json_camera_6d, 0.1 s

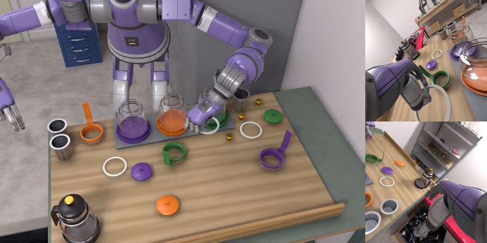R -520 -15 1195, 1 67 74, 55 61 -57, 85, tips 16 -3 124, 24 97 126, 6 97 125, -10 40 66. L 47 30 1302, -4 70 72, 86 -35 38, 0, tips 17 -36 106, 20 -53 108, 7 -44 64, -10 -41 57. Base. Camera 1125, 0 -67 -74
{"right": {"position": [-0.520, -0.015, 1.195], "rotation": [0.836, -0.411, 0.363, 0.548, 0.615, -0.567], "gripper": 0.085, "thumb": [0.016, -0.003, 0.124], "index": [0.024, 0.097, 0.126], "middle": [0.006, 0.097, 0.125], "ring": [-0.010, 0.040, 0.066]}, "left": {"position": [0.047, 0.030, 1.302], "rotation": [-0.515, -0.629, 0.583, 0.857, -0.348, 0.381], "gripper": 0.000, "thumb": [0.017, -0.036, 0.106], "index": [0.020, -0.053, 0.108], "middle": [0.007, -0.044, 0.064], "ring": [-0.010, -0.041, 0.057]}, "base": [0.000, 0.000, 0.000]}

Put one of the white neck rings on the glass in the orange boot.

{"right": {"position": [-0.520, -0.015, 1.195], "rotation": [0.836, -0.411, 0.363, 0.548, 0.615, -0.567], "gripper": 0.085, "thumb": [0.015, -0.003, 0.124], "index": [0.024, 0.097, 0.126], "middle": [0.006, 0.097, 0.125], "ring": [-0.010, 0.040, 0.065]}, "left": {"position": [0.015, -0.010, 1.307], "rotation": [-0.385, -0.686, 0.617, 0.920, -0.237, 0.312], "gripper": 0.000, "thumb": [0.018, -0.040, 0.104], "index": [0.020, -0.050, 0.106], "middle": [0.007, -0.044, 0.064], "ring": [-0.010, -0.041, 0.058]}, "base": [0.000, 0.000, 0.000]}
